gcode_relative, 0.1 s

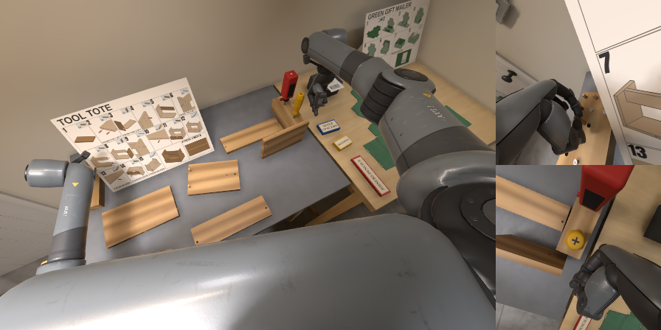R 574 -353 158, -85 1 -52, 52 1 -85, 0, tips 23 44 80, 24 47 124, 6 44 75, -13 40 67. L 477 556 61, 1 4 -100, -57 -82 -4, 0, tips 17 -35 107, 25 -54 109, 6 -45 64, -14 -43 56. Base. Head -9 62. Camera 113 -10 698, 46 -7 -89, -16 -99 0

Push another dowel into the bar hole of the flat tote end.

T2 G91 G1 X-0.1 Y-1.0 Z14.4
